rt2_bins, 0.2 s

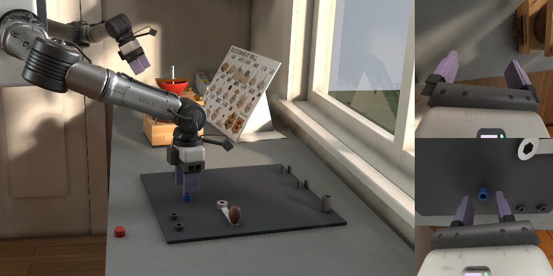R 381 -623 55, 0 0 -100, 5 -100 0, 45. L 466 166 200, 44 -22 -87, -44 -90 1, 94. Base. Camera -18 -1810 563, 34 89 -30, 94 -35 2

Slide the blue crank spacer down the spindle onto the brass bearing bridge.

0 128 128 117 127 129 128 134 128 128 128 128 128 128 0 128 128 128
